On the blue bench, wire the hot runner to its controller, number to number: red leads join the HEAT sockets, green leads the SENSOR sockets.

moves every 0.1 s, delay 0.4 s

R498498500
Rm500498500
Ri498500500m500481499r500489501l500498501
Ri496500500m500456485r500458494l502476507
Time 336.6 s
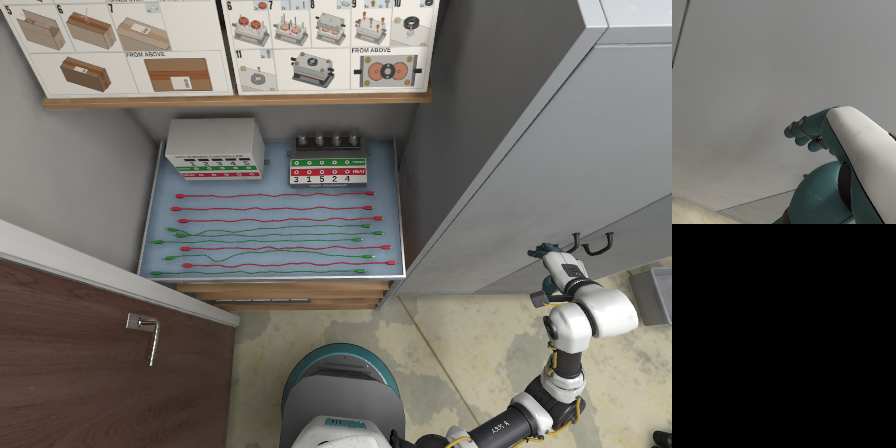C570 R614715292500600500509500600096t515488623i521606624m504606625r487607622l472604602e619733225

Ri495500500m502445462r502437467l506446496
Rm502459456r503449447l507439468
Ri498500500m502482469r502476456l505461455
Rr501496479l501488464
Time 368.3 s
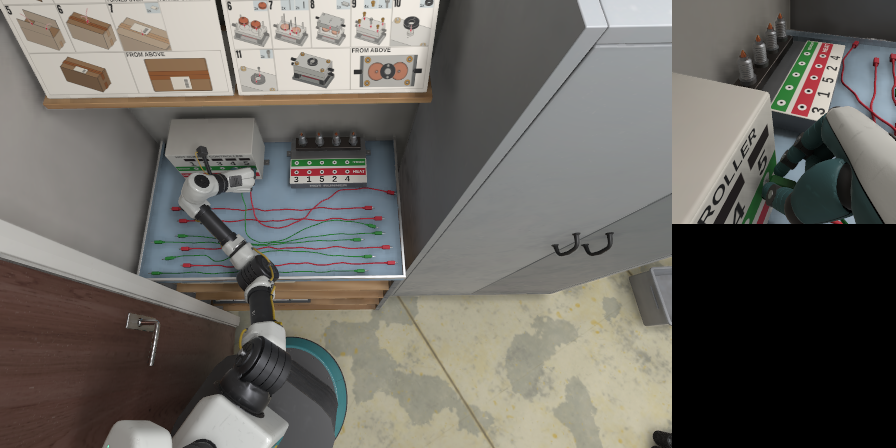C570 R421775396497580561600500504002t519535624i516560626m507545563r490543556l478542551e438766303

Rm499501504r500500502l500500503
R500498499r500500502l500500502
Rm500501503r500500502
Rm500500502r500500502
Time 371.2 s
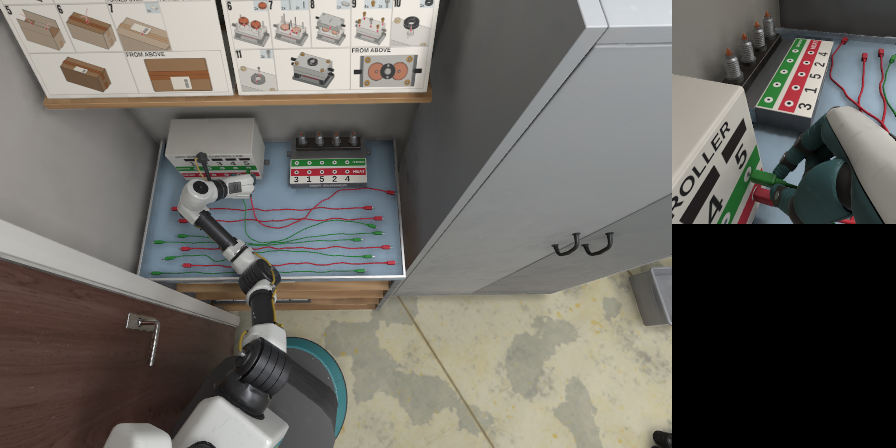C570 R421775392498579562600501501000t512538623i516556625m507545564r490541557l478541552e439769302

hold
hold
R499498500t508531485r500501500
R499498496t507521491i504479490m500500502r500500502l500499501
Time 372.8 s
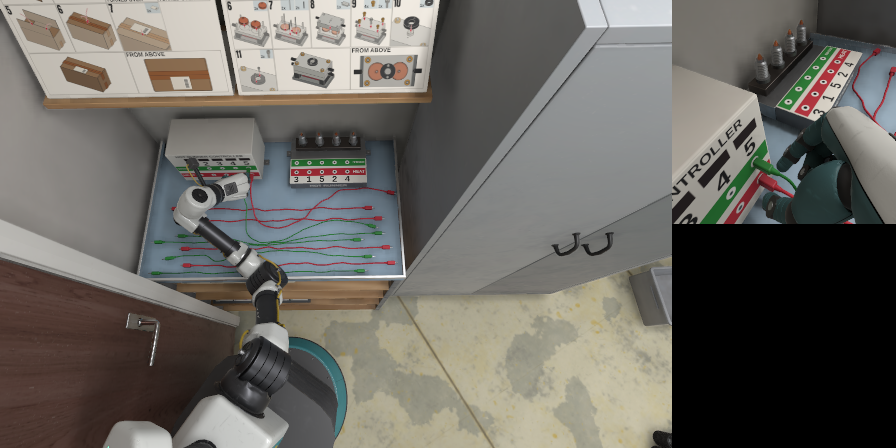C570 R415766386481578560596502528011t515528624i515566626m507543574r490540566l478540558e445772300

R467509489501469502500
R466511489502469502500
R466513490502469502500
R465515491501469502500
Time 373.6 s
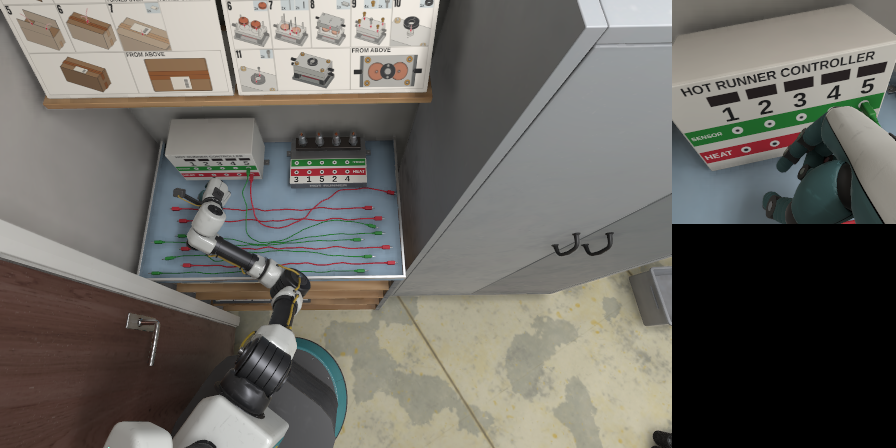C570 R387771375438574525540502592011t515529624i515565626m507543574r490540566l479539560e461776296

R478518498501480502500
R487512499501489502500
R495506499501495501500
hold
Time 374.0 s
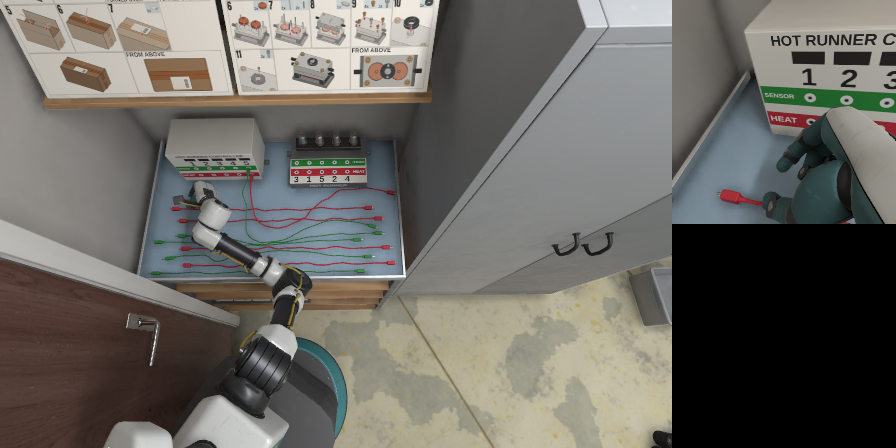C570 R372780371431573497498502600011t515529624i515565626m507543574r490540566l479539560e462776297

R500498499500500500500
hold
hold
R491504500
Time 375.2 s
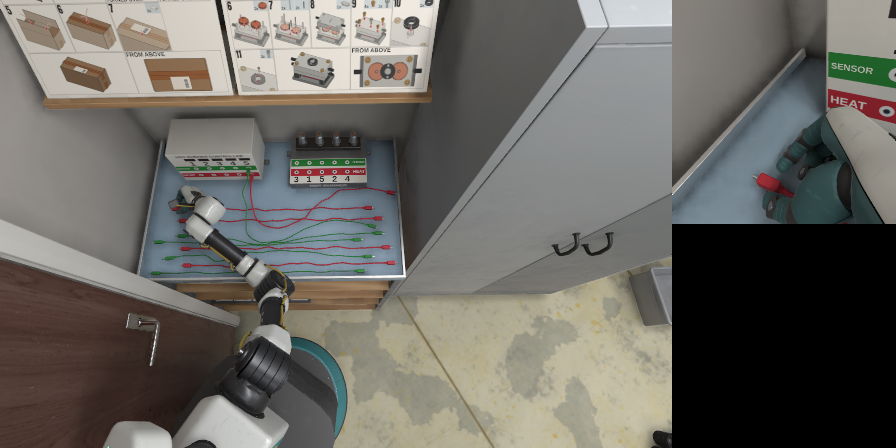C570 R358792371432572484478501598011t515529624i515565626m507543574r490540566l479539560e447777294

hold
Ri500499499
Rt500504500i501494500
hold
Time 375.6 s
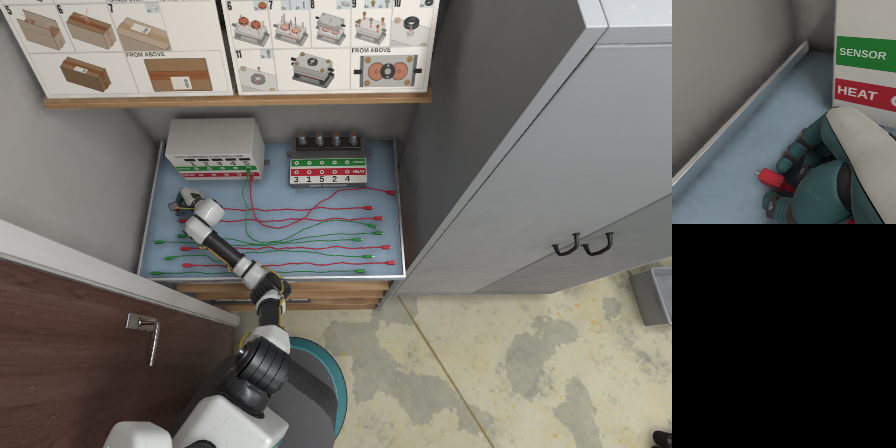C570 R357796372432572485479500598011t515529624i515565626m507543574r490540566l479539560e446778293

Rt499504500
Rt499504500i500494500
Rt499504500i500494500
Rt499502500i500496500
R500500499t501510497i502489496m500500499r500500499l500501499
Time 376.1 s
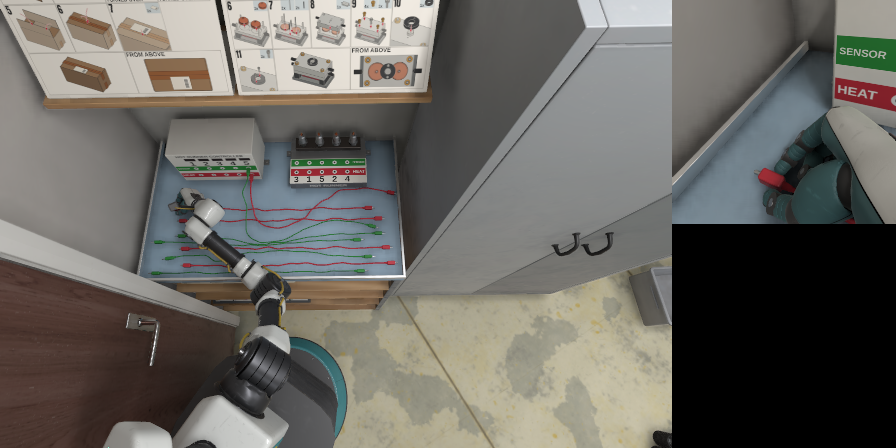C570 R357796371432572485479500598006t516531624i516561626m507543574r490540566l479539560e446778293

Rt502520492i504479490m500500497r500500497l501500497
Rt502528487i505472485
Ri504474486m500500497r500500497l501500497
Rt502528488i503473486m500500497r500500497l501500497
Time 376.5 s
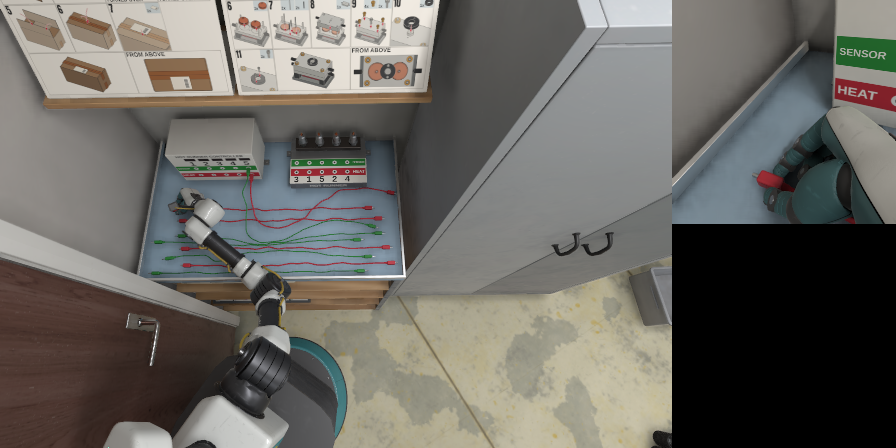C570 R357796371432572485479500598003t516533625i516558627m507543574r490540566l479539560e446778293

R500498499t503527489i504473487m500500497r500500497
R501493499m500500497r500500497l500500498
R503484498500503500500m500500497r500500497l500500498
R508474498501509499500t503524491i505476489m500500497l500501498
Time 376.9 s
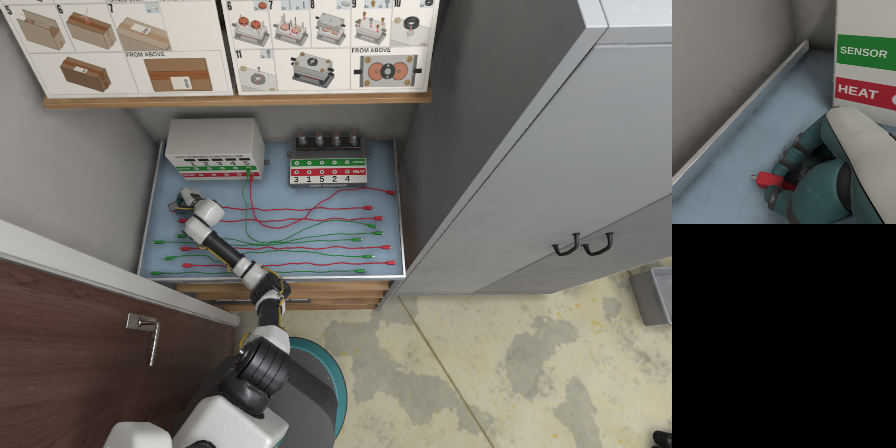C570 R357796371432572485479501598000t516535624i517556625m507543571r490540563l479539556e446778293

R515467497501517499500t502515495i503483493m500500497r500501497l500501498
R523467497502524499500t502513496i503485494m500500497
R529472498502529499500t502516495i503483493l500501499
R533480499502530498500t503520493i504480492m500501498r499501499
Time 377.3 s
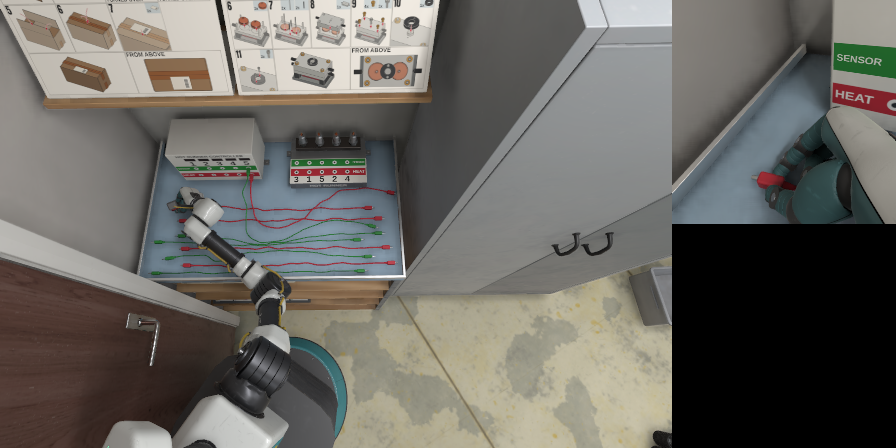C570 R357793372432572487481501598000t515535624i516557626m507544567r490540559l479539553e446778293

R534486499501530498500t503523491i504478490l500501499
R534491500501530498500t504525490i502475488r499502499
R534495501502530499500t507526489i497473485l500501500
R534497503502530499500t510526489i504472486
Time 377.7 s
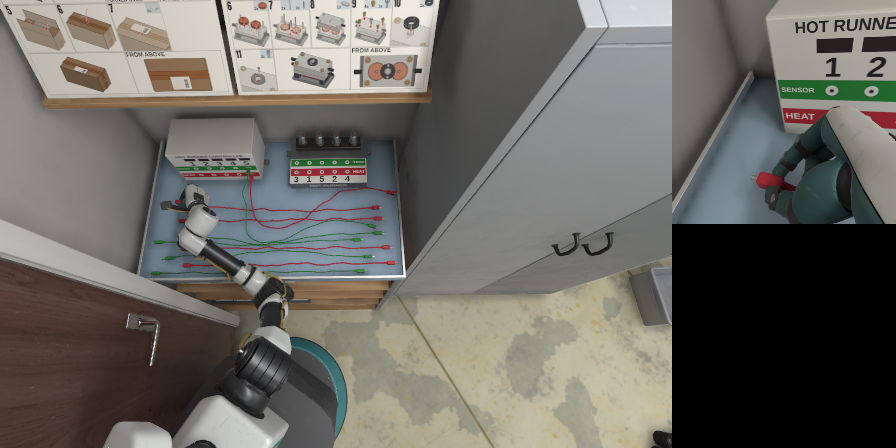C570 R367781372433573512516498599001t515534624i517557626m507544564r490541557l479540551e448781290

R535500504502530498500i505473487
R534502505502531498500
R533504506501530498500
R532506508501530498500
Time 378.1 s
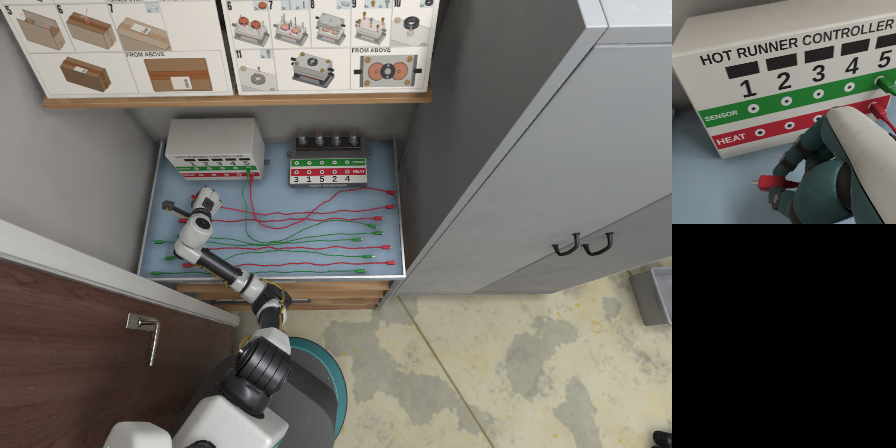C570 R382778374445574539554496584000t512535624i517556626m507545563r490543556l478542551e446783286

R531508511502530498500t503524490i504476489
R528511515502530498500t503526489i504474487
R524512520501529498500t502518493i503481492m500501499
R518511520501523499500t501512496i502487495l500500499
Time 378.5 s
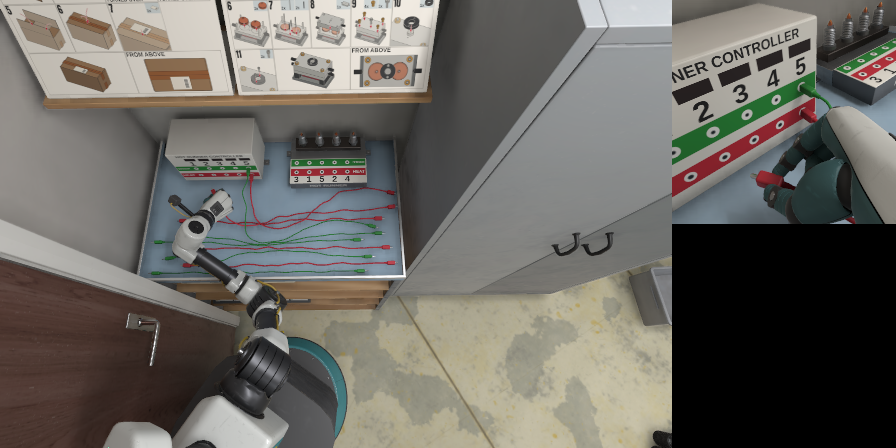C570 R396780377467574559583493555001t517535624i517557626m507545563r490543556l478542551e443783284

R510508515501513499500t499513496i502485495
R504504508500505500500
R501500502500502500500
hold
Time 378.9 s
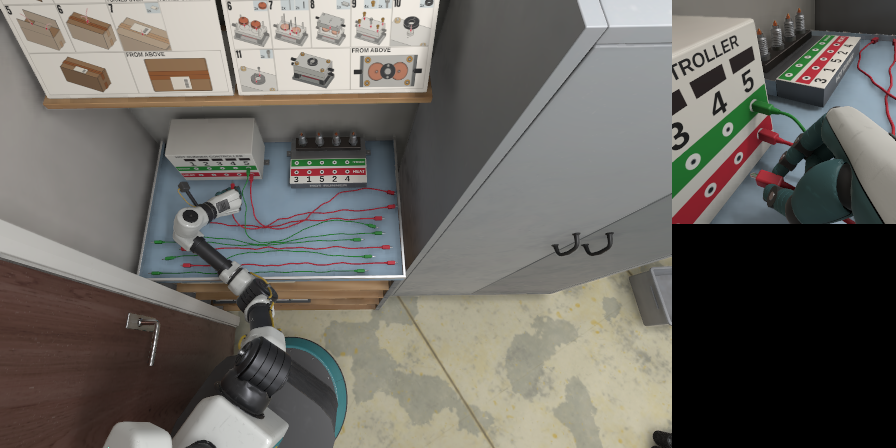C570 R408785385496573568598490517002t517535624i516557626m507545562r490543556l478542551e436779289

hold
hold
R500497504497502500500
R499496509495505499500
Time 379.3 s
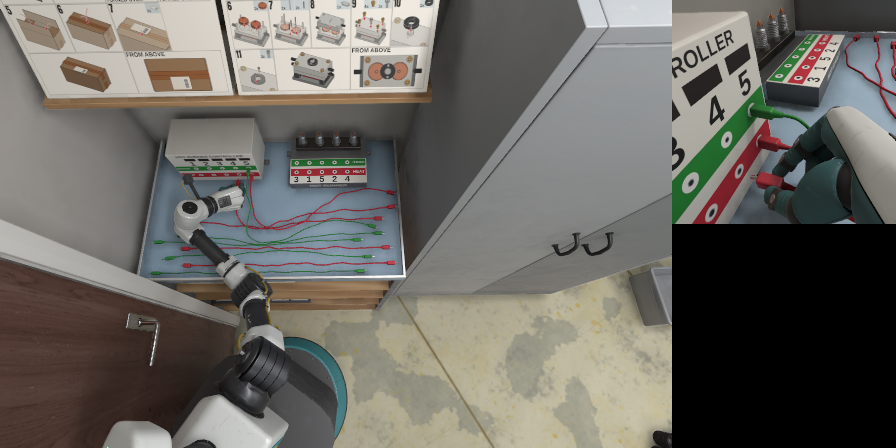C570 R410787388502572569599490508002t515534624i516557626m507546562r490543556l478542550e432775292

R499495510496505499500
R499498507
R500498504
R500498503
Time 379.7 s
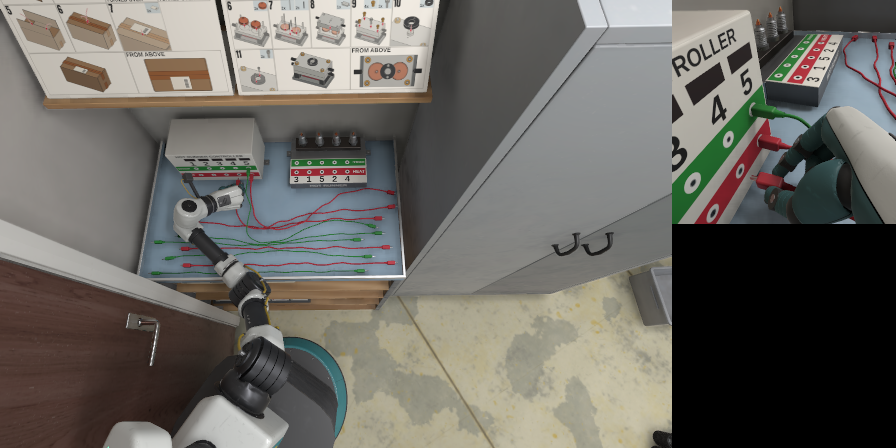C570 R410787389503574567599490507002t515534624i516557626m507546562r490543556l478542550e431774293

Rt502516495i502484494l501500501
Rt503519494i503481492m500499501
Rt503521493i504478491
Rt504524491i505475489
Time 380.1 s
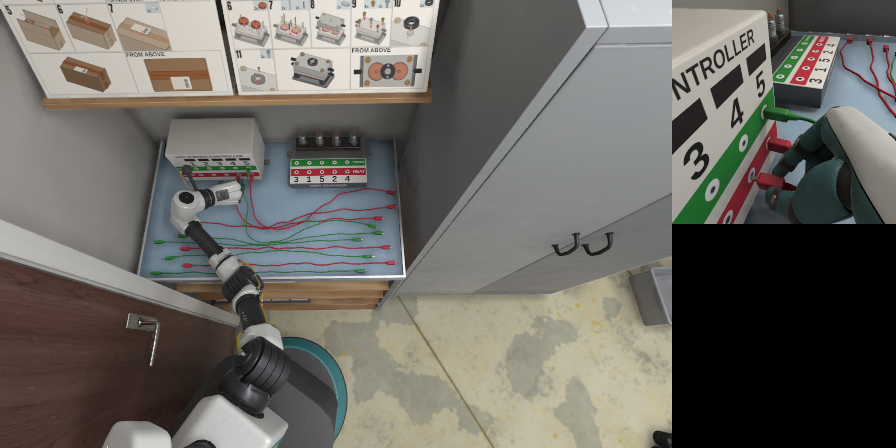C570 R410787392506576565599489503002t514534624i516557626m507546562r490543556l478542550e427769296

R500498501t504526489i505473487
R500498502t505529488i506470485
R499498503
R498499503
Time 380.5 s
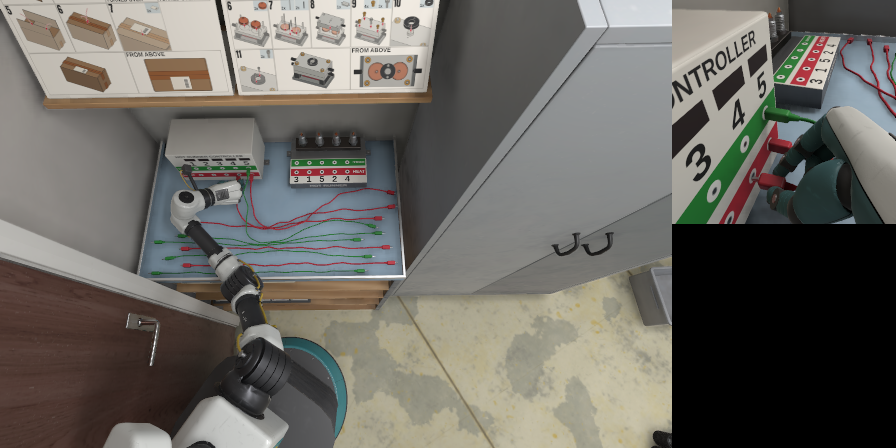C570 R410787392506576565599489503001t513535624i516557626m507545563r490543556l478542551e426769297

hold
hold
hold
R499499499
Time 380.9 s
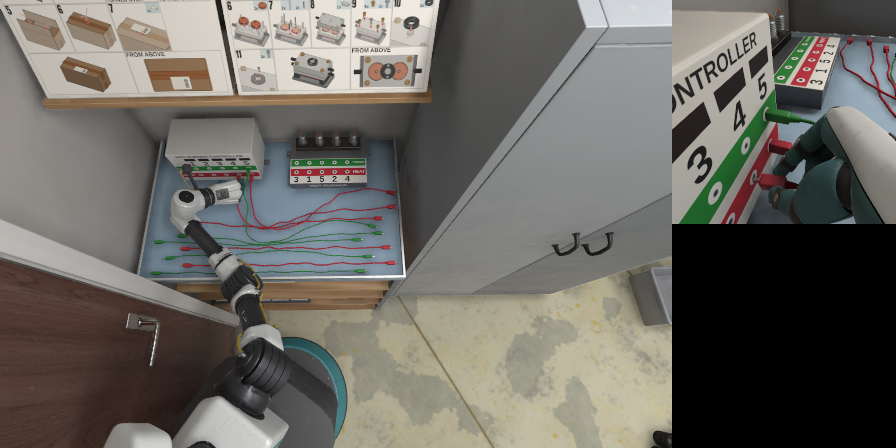C570 R410786393506576565599489503000t512536624i516557626m507545563r490543556l478542551e426768297

R500499495500499500500
R500499491
R500498489t505526490i505472487
R501497491t504517494i503480492m500501499
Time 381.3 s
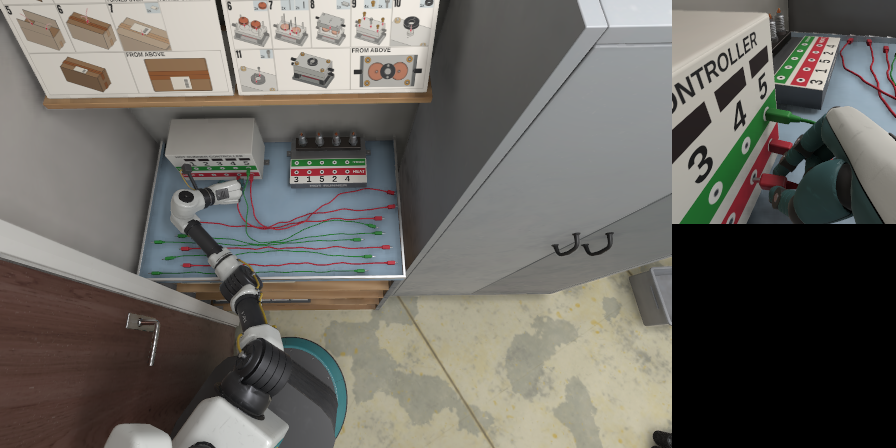C570 R410786393507576565599489503000t512536624i516557626m507545563r490543556l478542551e426768297

R501497495t503514496i502484494
hold
hold
Rt503515495
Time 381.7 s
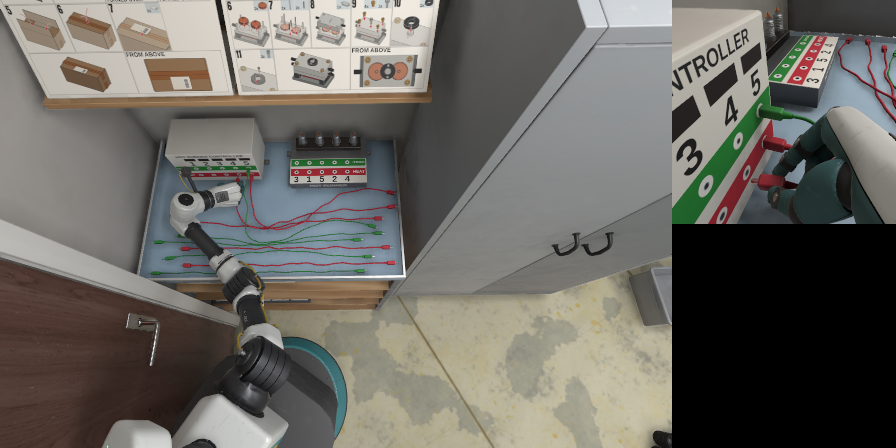C570 R410787390506576565599489504000t513535624i516557626m507545563r490543556l478542551e427770295

R500497499501503500500
R500497499502508500500
R500497500502509501500
R500498502501506501500
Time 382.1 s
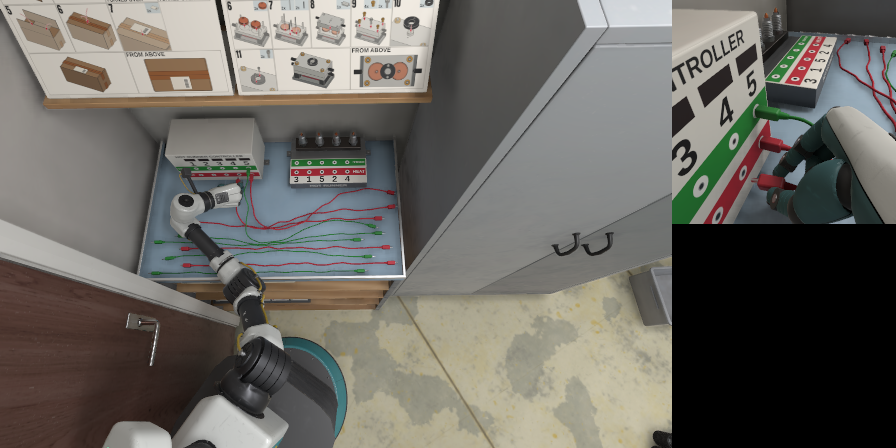C570 R410787390506576565599489504002t513534625i516557626m507546562r490543556l478542551e428771295

R500498504
R501497505
R501497505
R500498504
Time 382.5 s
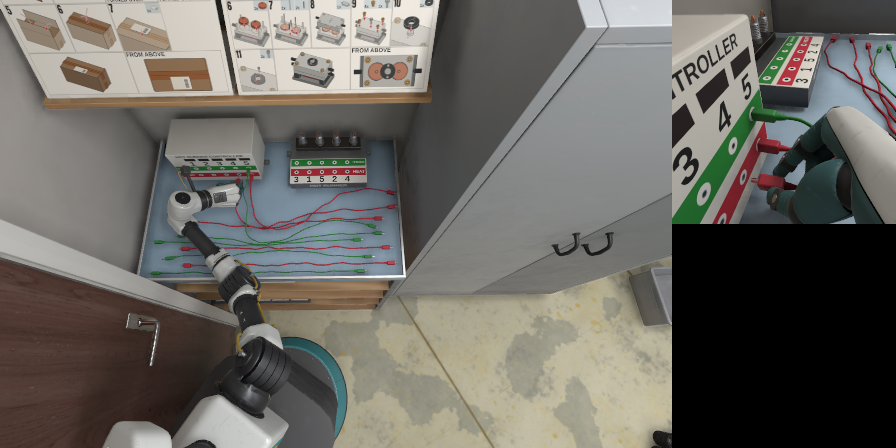C570 R410786390511575565599490494002t513534625i516557626m507546562r490543556l478542551e425768296

R499498502
R499498501t504516495i503482494m500500501
Rt504519494i504479492
Rt504522492i504476490
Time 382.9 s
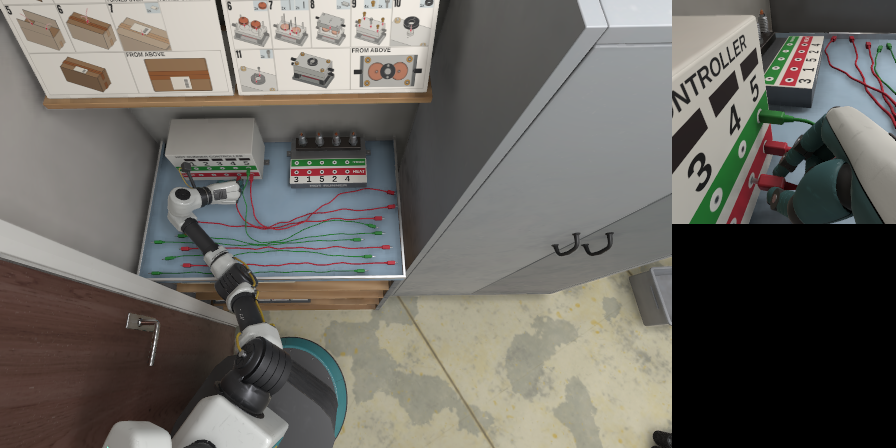C570 R410786393512575565599490493002t513534624i516557626m507546562r490543556l478542551e423766298

Rt505525491i505474488
Rt506530487i506468484
R499499501t507534483i507464479
R499499502t507535483i507464479
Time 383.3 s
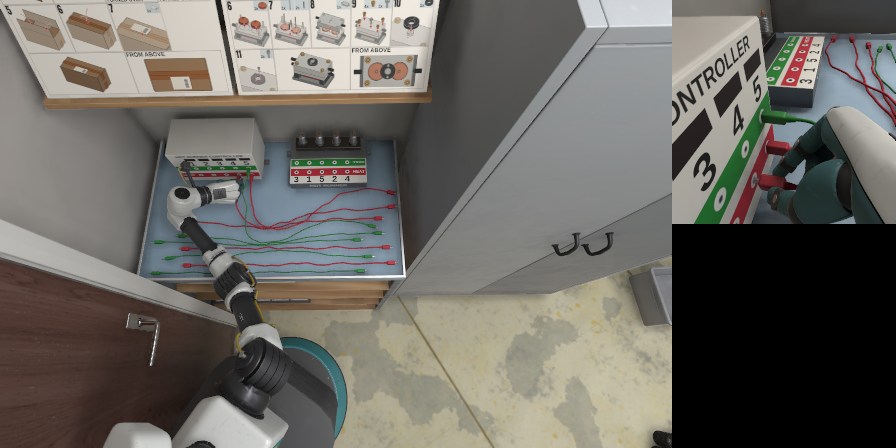C570 R410786393512575565599490493002t513535624i516557626m507546563r489543556l478542551e422765298

R498499503
R498499503
R498499504
R498500504
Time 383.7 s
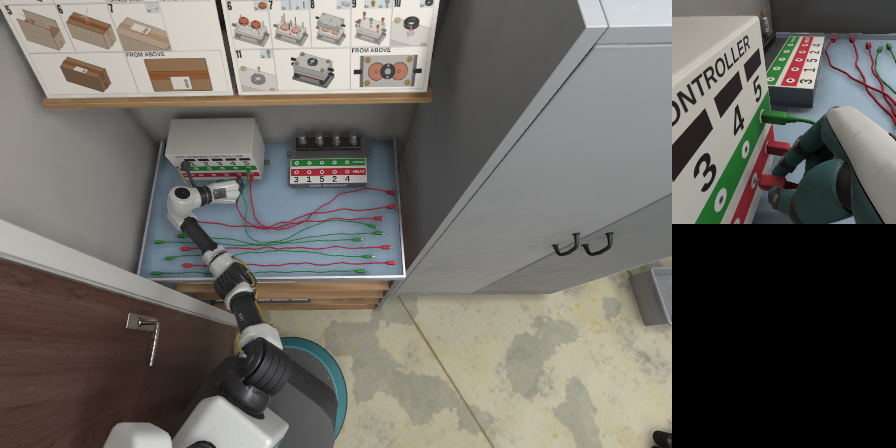C570 R410786393512575565599490493000t512536624i516556626m507546563r490543556l478542551e422764298

R498500505
R497500506
R497500507
R497500506
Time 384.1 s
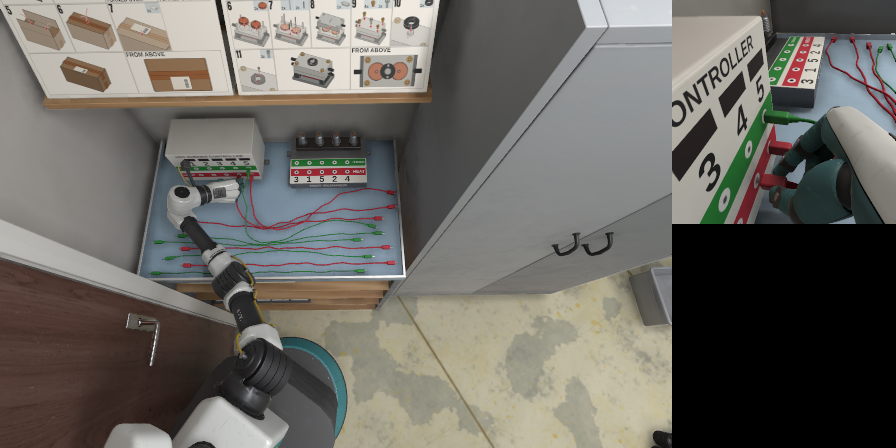C570 R410786394513575565599490493000t512536624i516557626m507546563r490543556l478542551e421763299

R497499505
hold
Rt509533484
hold
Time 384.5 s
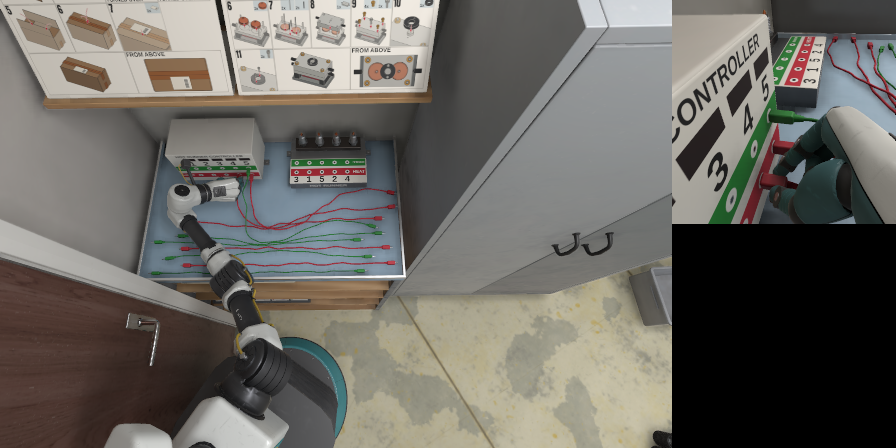C570 R409786395513575565599489493000t511537624i516557626m507546563r490543556l478542551e421762299

hold
R499499500t505517494i504479492
R501498497500500500500t499500500i500499500
R501497497t499498500i499502500
R500494497t498496499i496504499
R499489493500498500500t501492500i498509499m500499503r500499502l500499501
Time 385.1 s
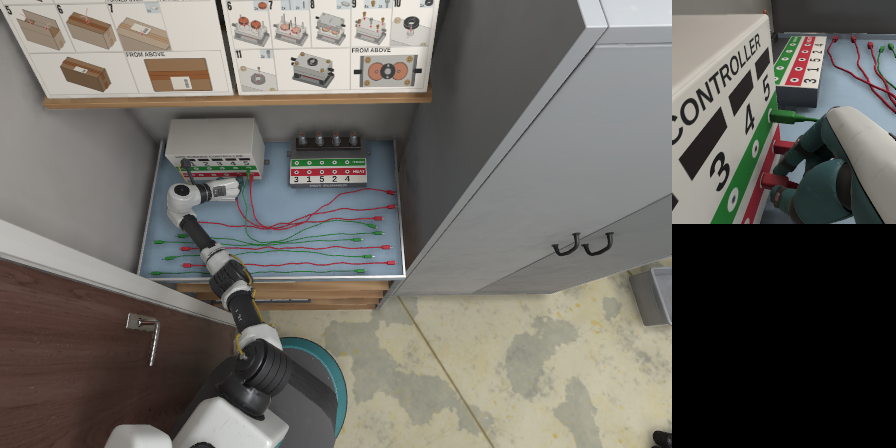C570 R409786395513575565599489493000t511537624i516558627m507546563r490543556l478542551e420761300

R498482489500496501500t503492500i498508498m500500504r500500504l501497503
R496478484500489501500t504497501i499504499m499498507r500499504l500499504
R494476479500483501500i500499499m499500504r501497504l500499503
R491479474500477501500i500498500m500498505r500498504l500501504
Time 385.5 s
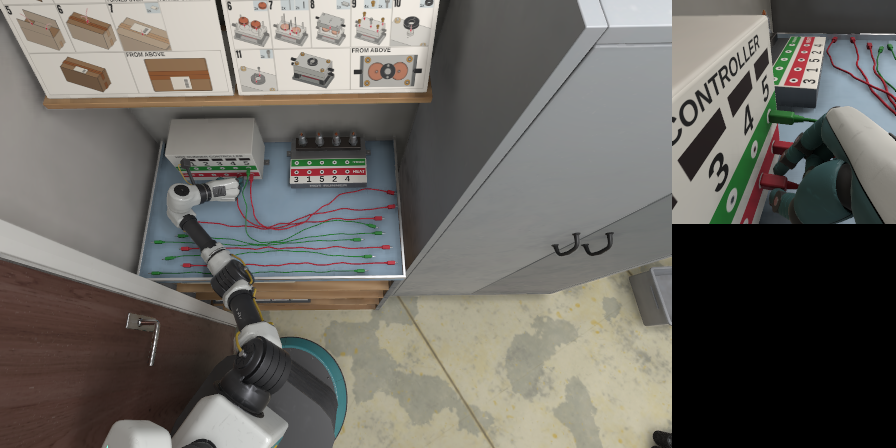C570 R409786395513575565599489493005t510533624i516561626m507546563r490543556l478542551e421763299

R488482472499474502500m500499504r500499505l501499504
R486487471499472502500l501499504
R485490471500471502500i500499500m500500502
R484494471500471502500m500501502r500500501
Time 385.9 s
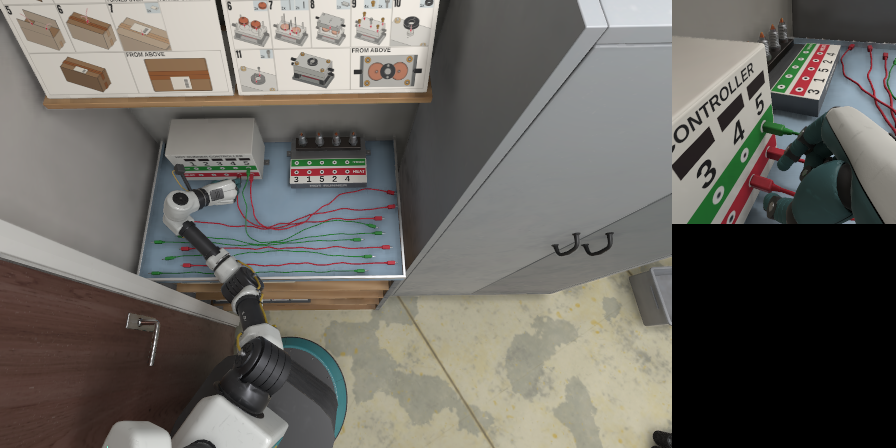C570 R407778388500575566599491510012t514528624i515567625m506544569r490540561l478540555e427770296

R483496471499471502500
R483498472499471502500
R483501473499470503500
R483503473499470503500
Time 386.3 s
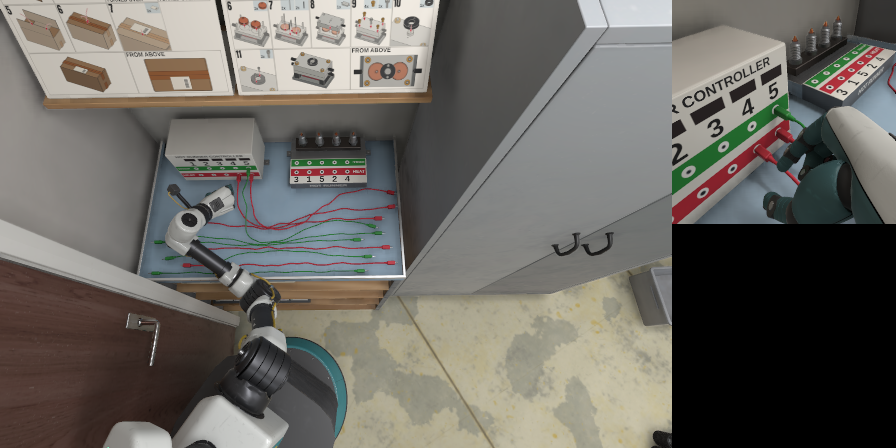C570 R400773376473576560588493548010t514529625i515566625m507543573r490540566l479539559e438780288

R482505474499470502500
R482506475499471502500
R481508476499470502500
R481510477499470503500
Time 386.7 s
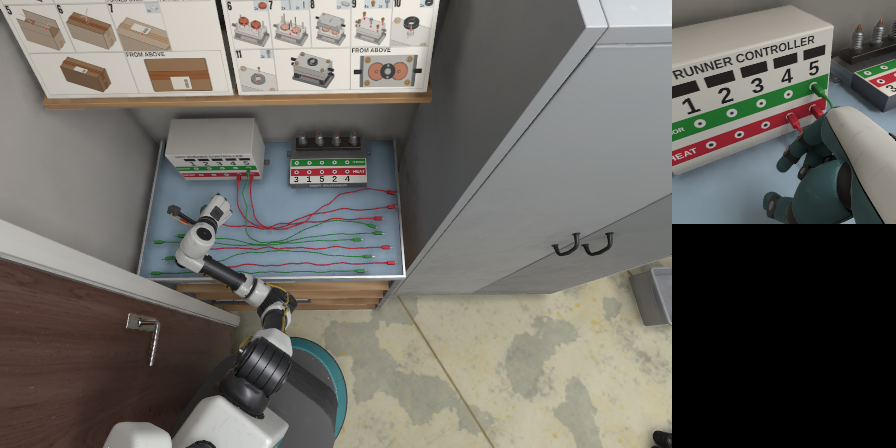C570 R392774365449575542561497579011t514529625i515565625m507544574r490540566l479539559e450785284

R480512479499470503500
R480515482499471502500
R480517485499472502500
R486515490499480502500
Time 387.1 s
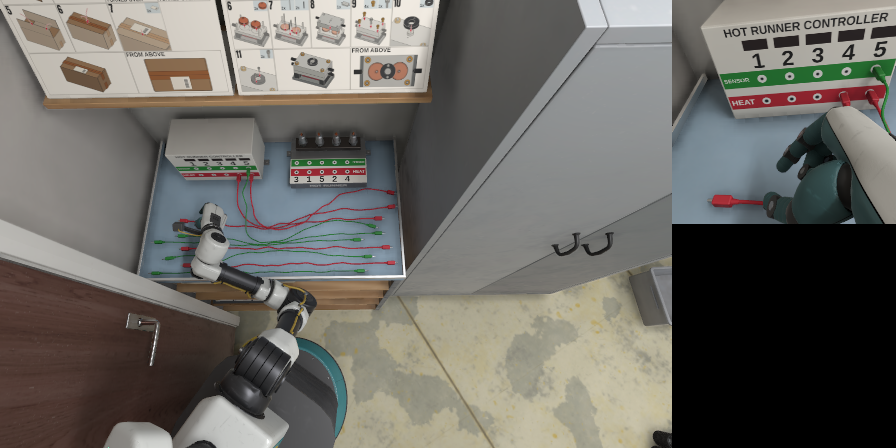C570 R384777354435574517524498597011t514529625i515565625m507544574r490540566l479539559e465785284

R492510496499490501500
R496505499
R498500500500499500500
hold
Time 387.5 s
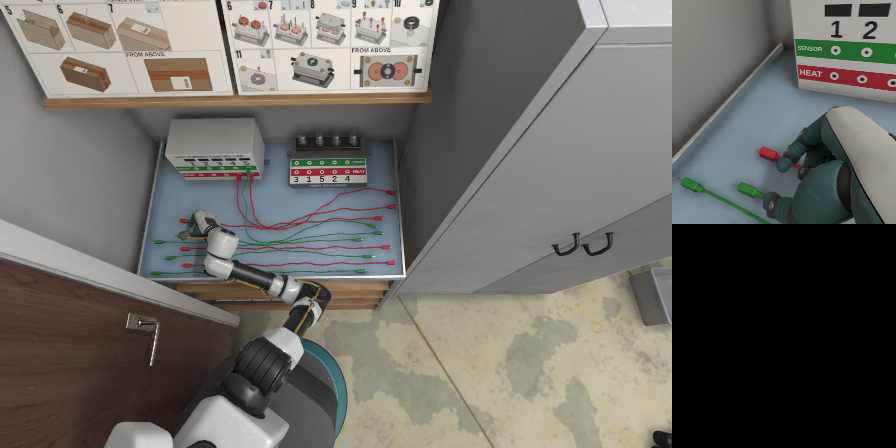C570 R376784346432572489484500599011t514529625i515565625m507544574r490540566l479539559e477780287

hold
hold
hold
hold
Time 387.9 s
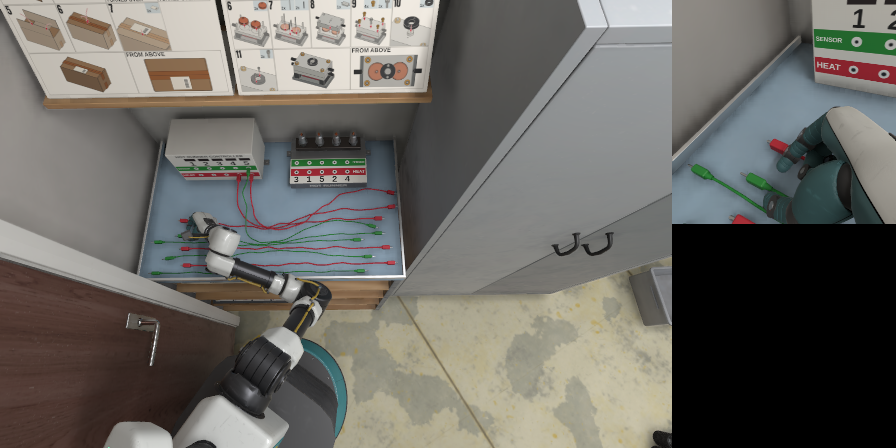C570 R374786345432572485478500598011t514529625i515565625m507544574r490540566l479539559e477780288

R500499499
hold
hold
R499499499
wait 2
R490504501
R480510502
R475517501
